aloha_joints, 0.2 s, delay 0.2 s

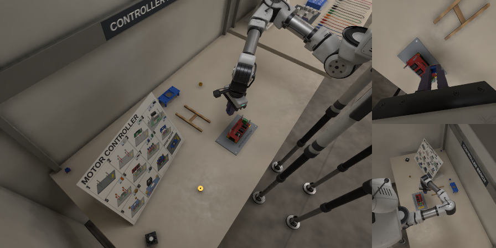R joints 11 102 -97 122 -84 77 45, 508 314 139, 1 1 -100, 91 -42 1, 13. Torso joints 685. Base. Camera 302 909 900, 34 -45 -83, -78 -63 2
[0.184, 1.783, -1.698, 2.130, -1.470, 1.350, 0.788, 0.12, 0.685, 0.000, 0.000, 0.000]

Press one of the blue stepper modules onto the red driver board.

[0.071, 1.781, -1.681, 2.207, -1.473, 1.356, 0.676, 0.00, 0.685, 0.000, 0.000, 0.000]
